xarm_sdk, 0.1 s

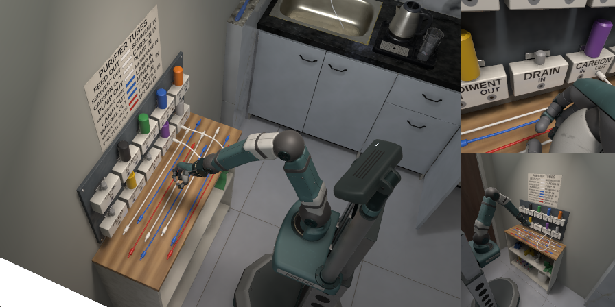R 609 34 975, 25 49 -83, 73 -66 -17, 4, tips 18 33 107, 18 61 108, 7 43 74. Base. Camera 115 889 2517, 18 -57 -80, -92 -38 6
arm.set_servo_cartesian([609.1, 34.5, 975.0, -168.3, -31.5, 41.8])
arm.set_gripper_position(36)
arm.move_thumb(17.6, 32.8, 106.6)
arm.move_index(18.2, 60.6, 107.9)
arm.move_middle(6.7, 43.2, 74.0)
base.move(0.0, 0.0, 0.0)

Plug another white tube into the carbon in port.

arm.set_servo_cartesian([606.1, 93.2, 951.6, -173.7, -31.0, 55.2])
arm.set_gripper_position(39)
arm.move_thumb(17.8, 32.9, 105.8)
arm.move_index(18.2, 60.4, 107.9)
arm.move_middle(6.6, 43.2, 74.1)
base.move(0.3, 0.0, 0.0)
